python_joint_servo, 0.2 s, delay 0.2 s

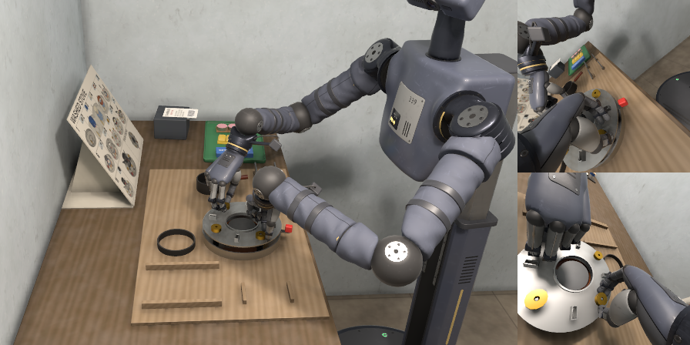R joints 35 33 -42 108 44 -73 9, 528 -107 927, 0 0 -100, 78 63 0, 19, tips 7 31 123, 24 63 125, 7 66 125, -10 40 58, -22 40 52. L joints 52 31 -62 99 85 -73 -46, 449 30 927, 0 0 -100, 20 98 0, 21, tips 15 -29 124, 24 -64 125, 6 -65 125, -10 -40 66, -22 -39 59. Torso joints 755. Base. Camera 798 1145 1732, -24 -84 -48, -97 24 5
right.servo_j([0.610, 0.577, -0.729, 1.880, 0.765, -1.271, 0.150])
right.gripper.move(0.019)
right.move_thumb(0.007, 0.031, 0.123)
right.move_index(0.024, 0.063, 0.125)
right.move_middle(0.007, 0.066, 0.125)
right.move_ring(-0.010, 0.040, 0.058)
right.move_little(-0.022, 0.040, 0.052)
left.servo_j([0.902, 0.542, -1.088, 1.730, 1.482, -1.269, -0.802])
left.gripper.move(0.021)
left.move_thumb(0.015, -0.029, 0.124)
left.move_index(0.024, -0.064, 0.125)
left.move_middle(0.006, -0.065, 0.125)
left.move_ring(-0.010, -0.040, 0.066)
left.move_little(-0.022, -0.039, 0.059)
torso.move(0.755)
base.move(0.000, 0.000, 0.000)

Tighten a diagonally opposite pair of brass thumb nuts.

right.servo_j([0.614, 0.577, -0.728, 1.881, 0.768, -1.276, 0.151])
right.gripper.move(0.038)
right.move_thumb(0.015, 0.020, 0.125)
right.move_index(0.024, 0.073, 0.125)
right.move_middle(0.006, 0.074, 0.126)
right.move_ring(-0.010, 0.041, 0.063)
right.move_little(-0.021, 0.039, 0.058)
left.servo_j([0.905, 0.542, -1.087, 1.731, 1.484, -1.272, -0.800])
left.gripper.move(0.038)
left.move_thumb(0.015, -0.020, 0.124)
left.move_index(0.024, -0.073, 0.125)
left.move_middle(0.006, -0.073, 0.125)
left.move_little(-0.021, -0.039, 0.059)
